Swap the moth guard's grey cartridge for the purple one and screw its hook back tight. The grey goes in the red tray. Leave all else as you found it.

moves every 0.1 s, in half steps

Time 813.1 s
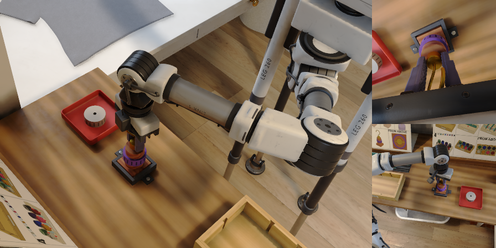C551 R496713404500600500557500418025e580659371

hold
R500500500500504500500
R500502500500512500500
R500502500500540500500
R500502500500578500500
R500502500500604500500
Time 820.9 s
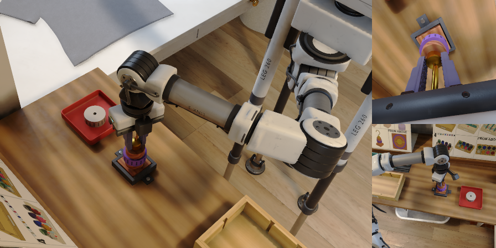C551 R496713404500600500587500550024e579660370

R500502500500616500500
R500502500500616500500
R500502500500616500500
R500502500500616500500e491540491
R500502500500616500500
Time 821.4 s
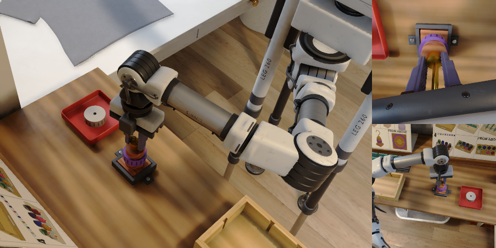C551 R496713404500600499581500441024e578668368

R500502500500616500500e496514498
R500502500500616498500e502496500
R500502500500616498500
R500502500500614498500e500500500
R500502500500614500500e502490502
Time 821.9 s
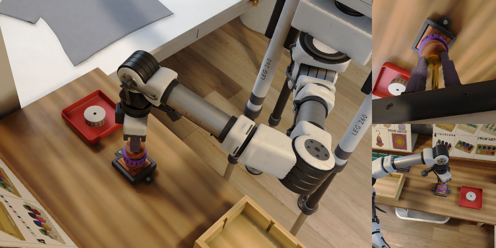C551 R496713404500600500490500401024e577670368

R500502500500616500500
R500502500500616500500e498510498
R500502500500616498500e500494502
R500502500500616500500
R500502500500616500500e498506500
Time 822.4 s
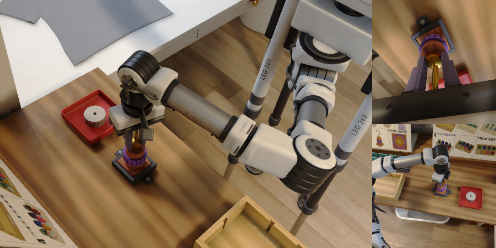C551 R496713404500600500409500460024e577670368

R500502500500614500500e500492502
R500502500500614500500
R500502500500616500500
R500502500498616498500e498496502
R500502500498616500500e502488502
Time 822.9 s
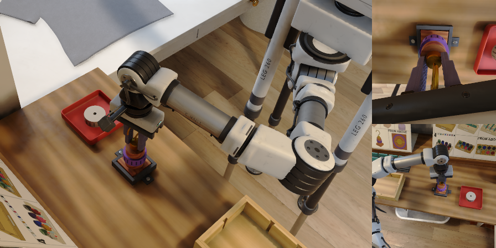C551 R496713404500600500419500559024e577671368

R500500500500616500500
R500502500500616498500e498496502
R500500498498614498500e500492502
R500500498498614500500
R500500498500608500500
